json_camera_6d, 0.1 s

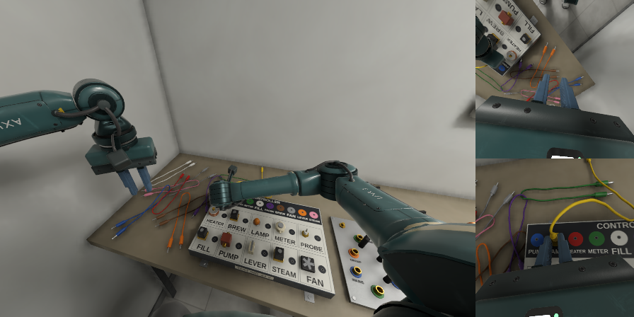R -29 149 634, 8 25 97, 100 3 -9, 13. L -238 71 390, 0 82 57, -94 19 -29, 22. Base. Head -20 34. Camera 536, 0 -83 -56
{"right": {"position": [-0.029, 0.149, 0.634], "rotation": [0.055, -0.968, 0.245, 0.995, 0.033, -0.093], "gripper": 0.013}, "left": {"position": [-0.238, 0.071, 0.390], "rotation": [0.343, 0.533, -0.773, -0.939, 0.191, -0.285], "gripper": 0.022}, "base": [0.000, 0.000, 0.000], "head": [-0.352, 0.600]}

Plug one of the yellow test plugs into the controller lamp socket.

{"right": {"position": [-0.029, 0.149, 0.634], "rotation": [0.054, -0.968, 0.243, 0.995, 0.032, -0.093], "gripper": 0.026}, "left": {"position": [-0.238, 0.071, 0.390], "rotation": [0.343, 0.533, -0.773, -0.939, 0.191, -0.285], "gripper": 0.022}, "base": [0.000, 0.000, 0.000], "head": [-0.353, 0.599]}
